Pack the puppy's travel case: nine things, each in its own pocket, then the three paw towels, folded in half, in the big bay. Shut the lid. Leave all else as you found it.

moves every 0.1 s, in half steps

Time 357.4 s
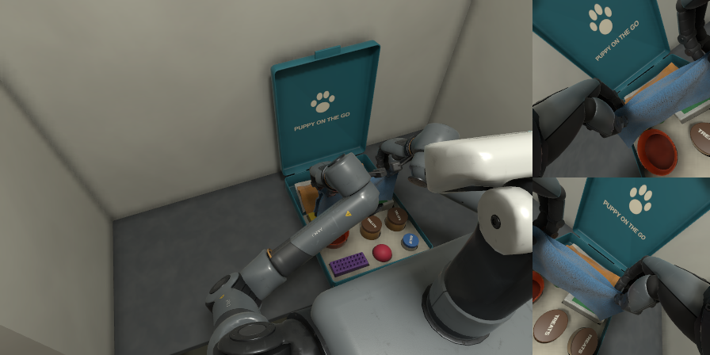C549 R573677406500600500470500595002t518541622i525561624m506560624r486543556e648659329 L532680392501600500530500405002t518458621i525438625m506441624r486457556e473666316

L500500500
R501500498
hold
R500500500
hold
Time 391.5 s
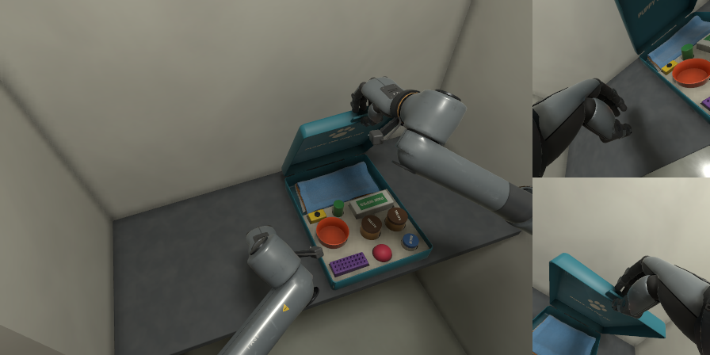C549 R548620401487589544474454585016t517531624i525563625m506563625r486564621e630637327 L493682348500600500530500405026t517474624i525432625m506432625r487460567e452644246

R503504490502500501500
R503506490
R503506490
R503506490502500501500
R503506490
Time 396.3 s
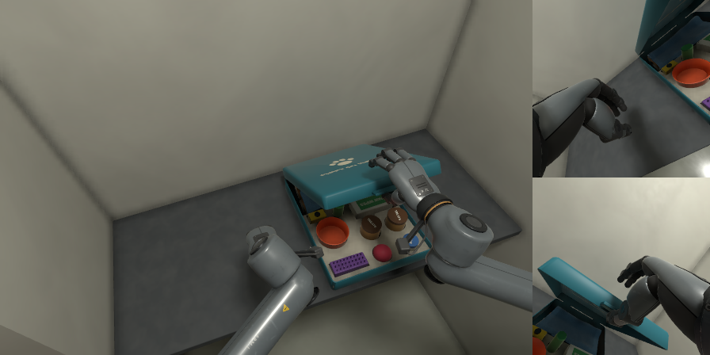C549 R557646373479572566478430568061t517508624i527585625m506585625r484585621e651653288 L493682348500600500530500405026t517474624i525432625m506432625r487460567e452644246

R507538475
R509538478
R508538479502500501500t500502500
R506538479
R506540479501500502500
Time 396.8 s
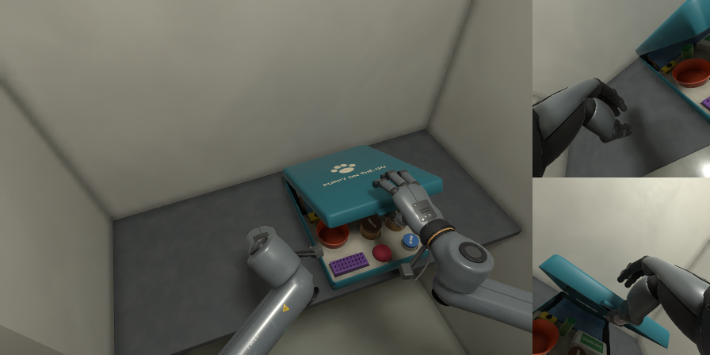C549 R559656367479570568479429567060t516509624i527585625m506585625r484585621e654654278 L493682348500600500530500405026t517474624i525432625m506432625r487460567e452644246

R506540479
R506540481502500501500e509496478
R505540483t501502499
R505542483
R505542485502500501500
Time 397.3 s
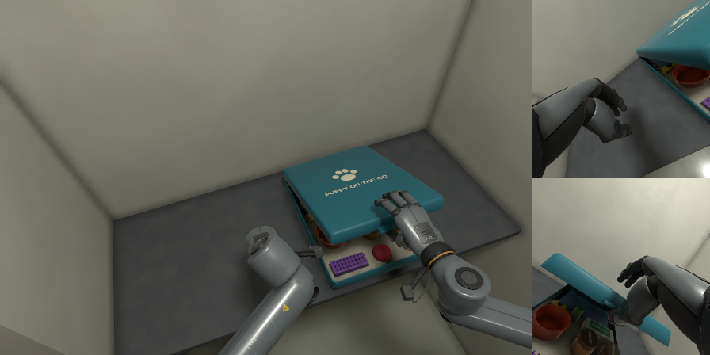C549 R561667362478569569479428566059t517509623i527585625m506585625r484585621e656653271 L493682348500600500530500405026t517474624i525432625m506432625r487460567e452644246

R505542485
R505542485502500501500t500501500
R504540487
R503538489502500501500t500500501
R503536490
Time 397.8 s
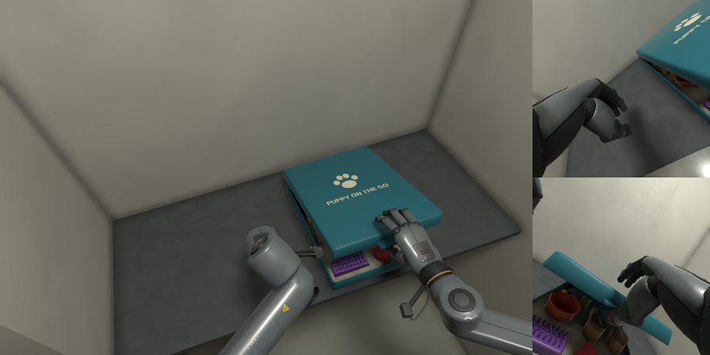C549 R562678358478567571480426564059t517509623i527585625m506585625r484585621e656653268 L493682348500600500530500405026t517474624i525432625m506432625r487460567e452644246

R502534492
R502532494
R502528494
R501520496
R501516498t501503500
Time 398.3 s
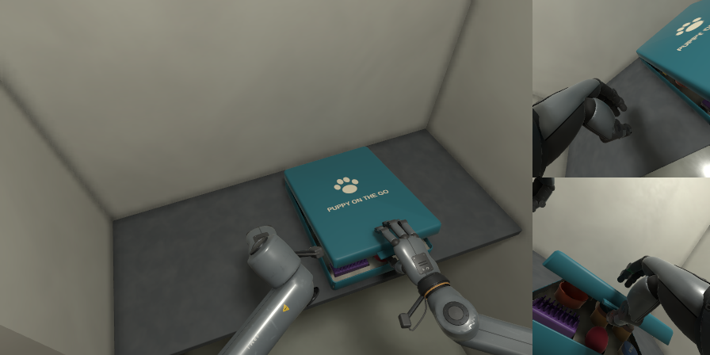C549 R562687356478567571480426564061t517507624i527585625m506585625r484585621e656653268 L493682348500600500530500405026t517474624i525432625m506432625r487460567e452644246

R501510498
R500508500
R500504500
hold
hold
R500500500t500503500
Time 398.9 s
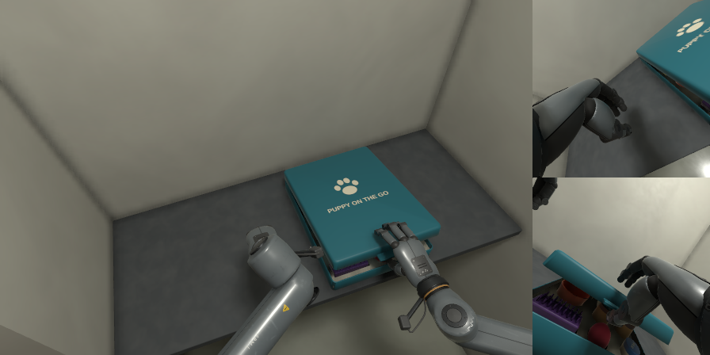C549 R562689356478567571480426564060t517508624i527585625m506585625r484585621e656654268 L493682348500600500530500405026t517474624i525432625m506432625r487460567e452644246

R500502500
R500506500
R500508500
R500508500
R501510498
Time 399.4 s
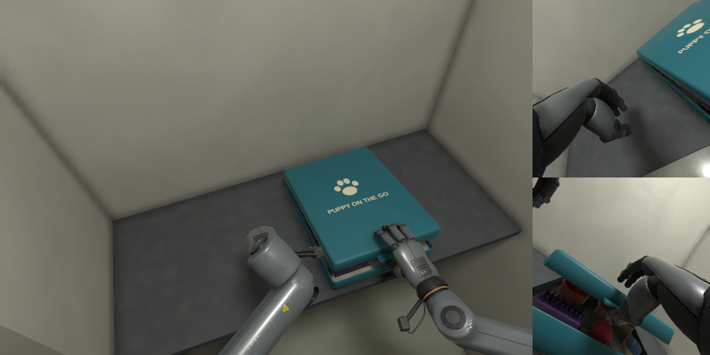C549 R562690356478567571480426564060t517509624i527585625m506585625r484585621e655654268 L493682348500600500530500405026t517474624i525432625m506432625r487460567e452644246

R501512498
R500510500
R500510500
R501510498
R501512498t499502500
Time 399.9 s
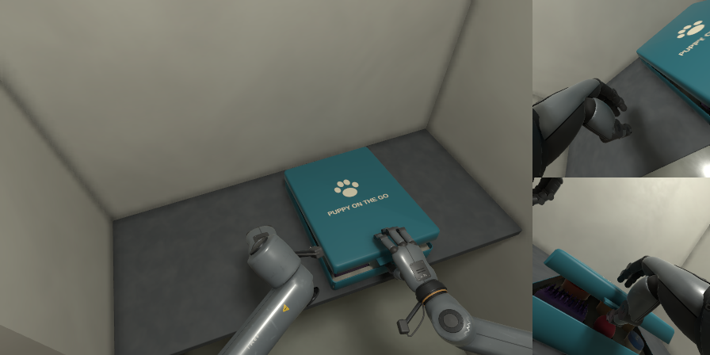C549 R563694356478567571480426564060t517509624i527585625m506585625r484585621e655654268 L493682348500600500530500405026t517474624i525432625m506432625r487460567e452644246

R500512500
R500510500
R501510498t500502500
R501510498
R500510500
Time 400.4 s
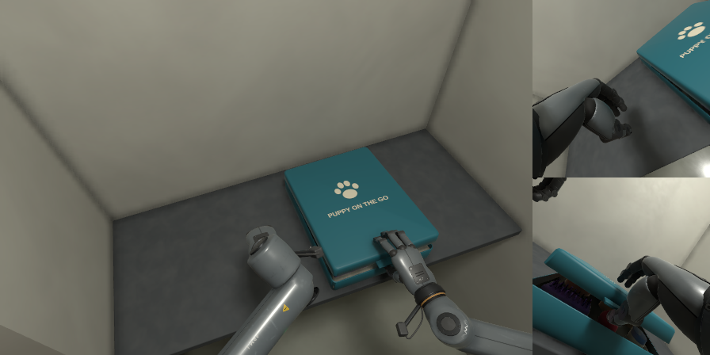C549 R563697355478567571480426564059t516509624i527585625m506585625r484585621e654654269 L493682348500600500530500405026t517474624i525432625m506432625r487460567e452644246

R500510500
R501512498
R501512498
R500510500t500501500
R500510500
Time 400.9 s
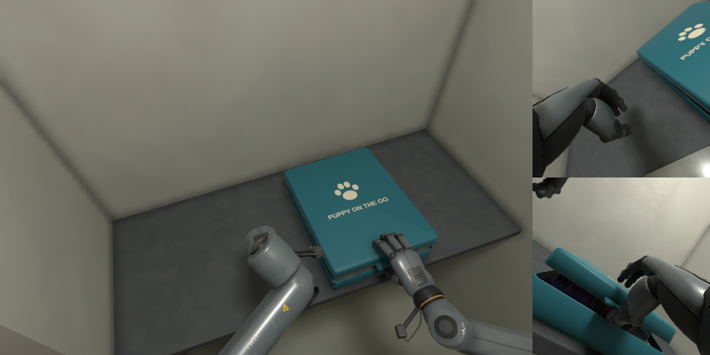C549 R563700355478567571480426564059t516509624i527585625m506585625r484585621e654655269 L493682348500600500530500405026t517474624i525432625m506432625r487460567e452644246

R501512498
R501512498
R500512500t501500500
R500512500t500499500
R500510500
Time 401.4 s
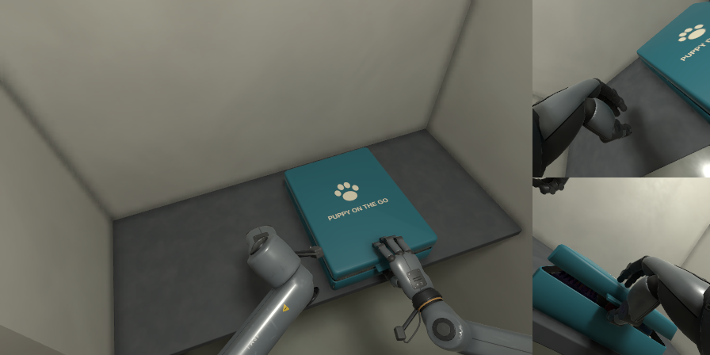C549 R563703355478567571480426564059t517509624i527585625m506585625r484585621e653655270 L493682348500600500530500405026t517474624i525432625m506432625r487460567e452644246

R501510498
R501512498
R500512500
R500512500
R500512500i500498500
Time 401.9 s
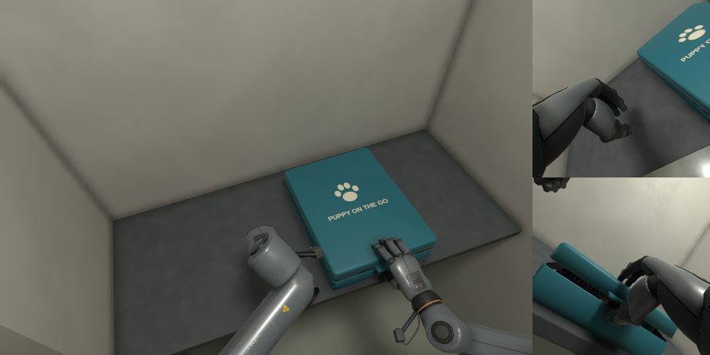C549 R563705355478566571480425563062t517509624i527587625m506587625r484585621e652656271 L493682348500600500530500405026t517474624i525432625m506432625r487460567e452644246

R499498502m500498500
Ri500497500m500497500
Ri500497500m500497500
Ri500497500
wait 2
R500504500i500497500m500497500
R500506500
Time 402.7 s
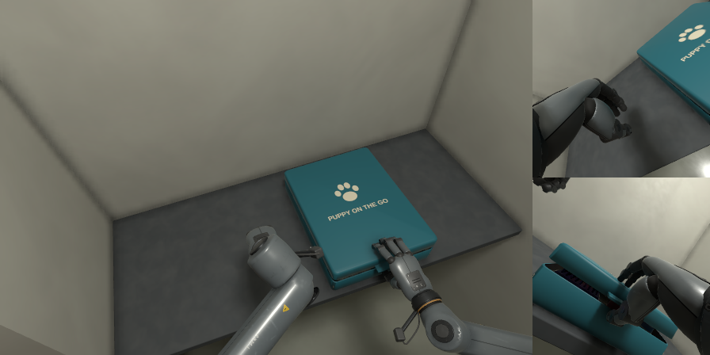C549 R563704355478567571480425564061t517509624i527585625m506586625r484585621e652656271 L493682348500600500530500405026t517474624i525432625m506432625r487460567e452644246

R500508500
R500508500
R500508500
R500510500i500497500
R500510500
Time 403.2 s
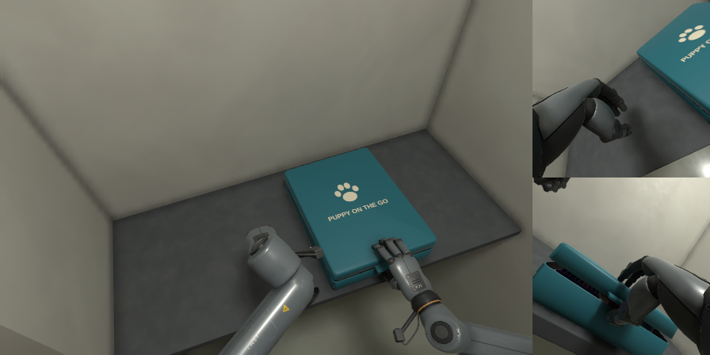C549 R563705355478566572480425563061t517509624i527585625m506586625r484585621e652656271 L493682348500600500530500405026t517474624i525432625m506432625r487460567e452644246

R500512500
R500512500i500496500
R500512500m500496500
R500512500
hold
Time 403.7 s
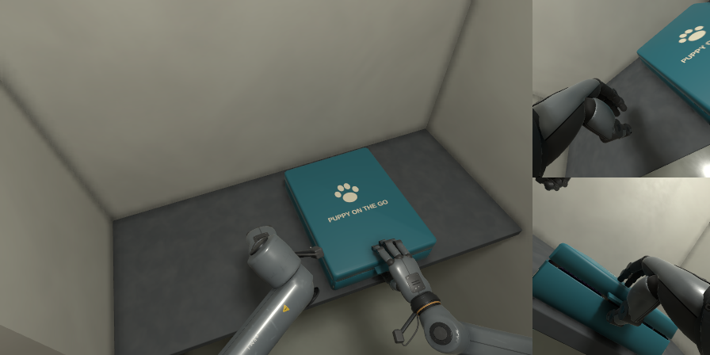C549 R563707355478566572480425563060t517509624i527585625m506586625r484585621e652656271 L493682348500600500530500405026t517474624i525432625m506432625r487460567e452644246

R500510500
R500512500
hold
R500510500
R500512500
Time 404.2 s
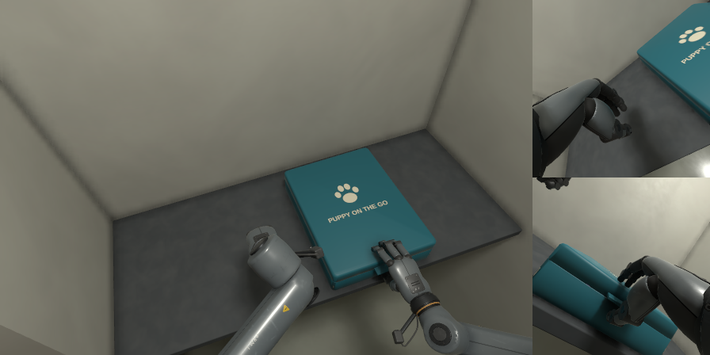C549 R563707355478566572481425563060t517509624i527585625m506585625r484585621e651656271 L493682348500600500530500405026t517474624i525432625m506432625r487460567e452644246

R500512500m500496500
R500514500
hold
hold
R499508502
R499504502494498498500m500494499 L501500498t500506500i501494500m500494500
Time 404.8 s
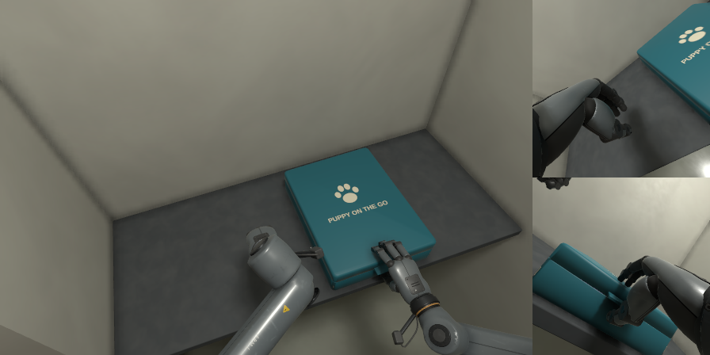C549 R563708354478566572481425563061t517509624i527586625m506586625r484585621e651657271 L493682347500600500530500405026t517474624i525432625m506432625r487460567e452644246

R502500501492498498500i500495500 L501500496t500512500i501489500m500488500
R501498496m500494500 L500500494t500516500i501484500m500484500
R504498487497500497500m500495500 L500500492t500518500i502483500m500483500
R506498479 L502498488t500518500i502482500m500482500
R510500474 L504498487t500518499i502483500m500482500
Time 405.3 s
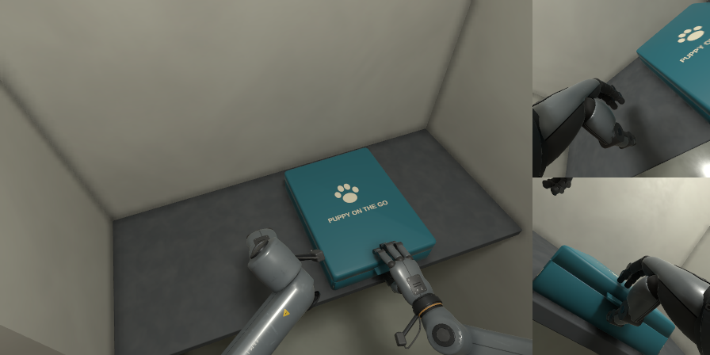C549 R563707352478568570479427565058t517509624i527583625m506583624r484585621e653656269 L493681345500600500530500405069t517496624i528410625m506410625r487460567e452644244

R511500470i500499501m500498500 L504498487t500517498i501485499m500483500
R513496470m500499500 L503498484i501491499
R513490470t500499500i500502500m500501500r500501500 L503498482i500495499
R516482474498500499500t500493500i501509500m500509500r499507500 L504498480
R518474480494500498500t500488500i501515499m500516500r499512500 L504496478
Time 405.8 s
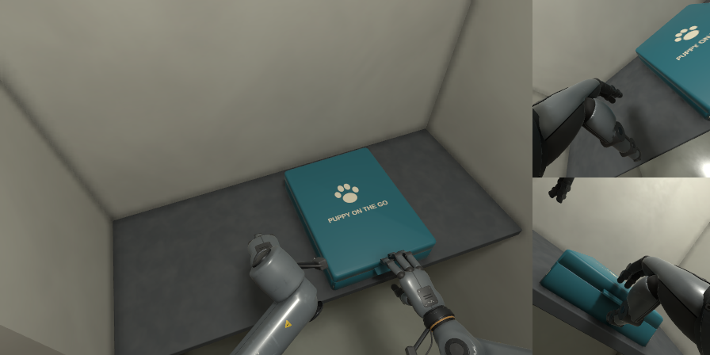C549 R567704344478569569479427566061t517507624i527585625m506584624r484587621e657652265 L494681341501600500530500405096t516512622i529394624m506394625r487460567e451644241

R520466487494500498500t500484499i502518499m500519500r499513500 L504498478
R522462490494500498500t500485498i501515498m500517500r499512500 L504498478
R521462492494500498500r499508500 L504498480
R521462492494500498500r499507500 L504498480
R519464493494500498500 L504498480
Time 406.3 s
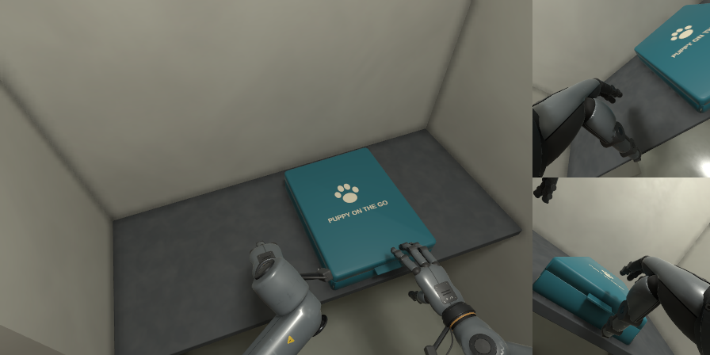C549 R573695341479573565477432570096t517488622i529605623m506606625r482604621e665644260 L495680335501600500530500405096t516512622i529394623m506394625r487460567e451644236

R519468493494500498500i500501500 L504498480
R519470493496500499500 L503498482
R514472494496500499500 L503498484
R512476495496502499500 L502498486
R512480495 L501500490
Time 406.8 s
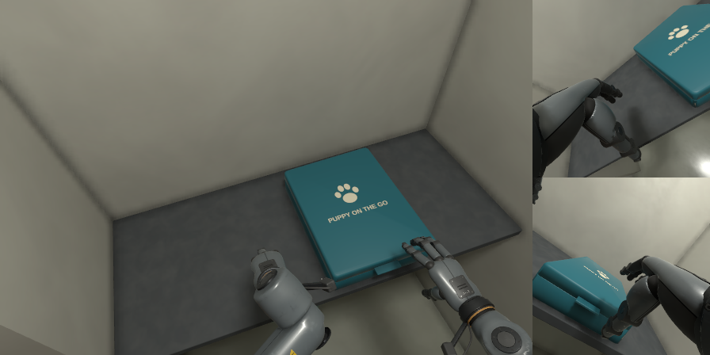C549 R577687339481577561477436573096t516488622i529606623m506607625r482607621e670638258 L496680330501600500530500405096t516512622i529394623m506394625r487460567e450643233

R509482497498500499500 L500500492
R509486498 L502498492
R506490500498500499500 L502498494499500502500
R504492499 L501500496e494494500
hold
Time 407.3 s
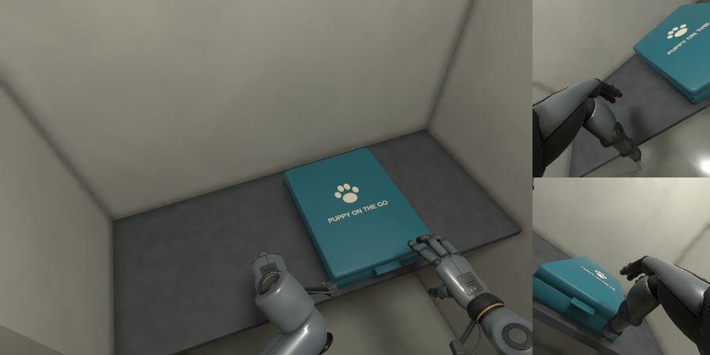C549 R579683339481578560476437574096t516488622i529606623m506607625r482607621e672634257 L496679328500600500530500405096t516512622i529394623m506394625r487460567e450643232

hold
L500500500
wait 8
L502500501
hold
hold
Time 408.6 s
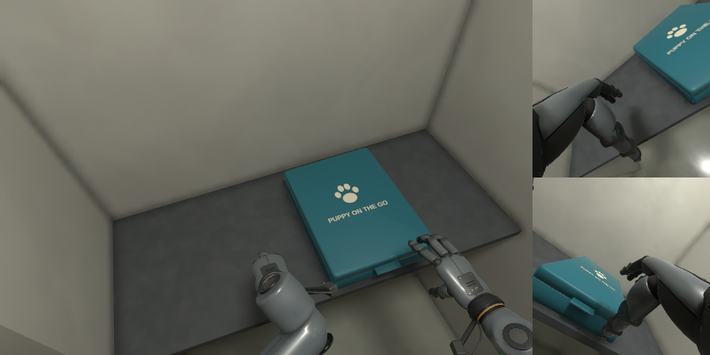C549 R579683339481578560476437574096t516488622i529606623m506607625r482607621e672634257 L497679328500600500530500405096t516512622i529394623m506394625r487460567e449642232

hold
hold
hold
hold
hold
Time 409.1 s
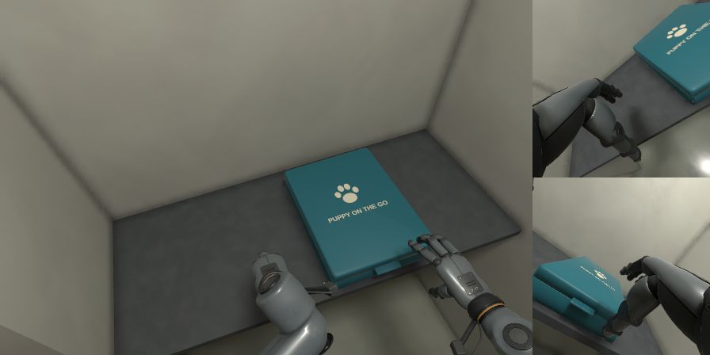C549 R579683339481578560476437574096t516488622i529606623m506607625r482607621e672634257 L497679328500600500530500405096t516512622i529394623m506394625r487460567e449642232

hold
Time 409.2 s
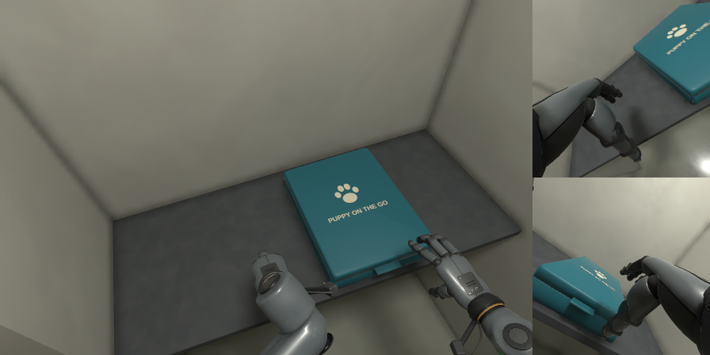C549 R579683339481578560476437574096t516488622i529606623m506607625r482607621e672634257 L497679328500600500530500405096t516512622i529394623m506394625r487460567e449642232

hold
hold
hold
hold
hold
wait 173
done
